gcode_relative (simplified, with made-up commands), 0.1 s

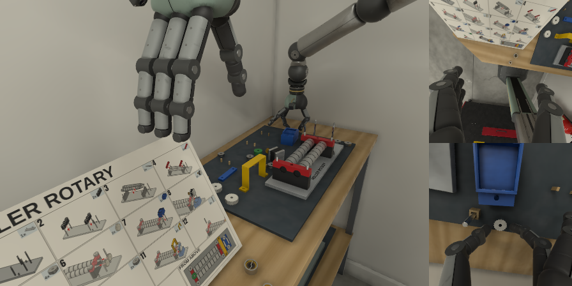R 536 -556 42, -1 0 -100, 98 17 -1, 32, tips 0 -26 145, 23 103 129, 0 24 147, -23 103 129. L 397 257 393, 0 0 -100, 0 -100 0, 126, tips 0 76 145, 23 -74 147, 0 -74 147, -23 -74 147. Base. Camera 227 489 473, 52 -74 -43, -83 -55 -6

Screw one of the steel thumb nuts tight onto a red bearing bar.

T1 G91 G1 X-0.1 Y-0.1 Z-4.1 A0.0 B0.0 C0.0 S32.6
T1 M100 (middle) 0.0 -0.9 0.0
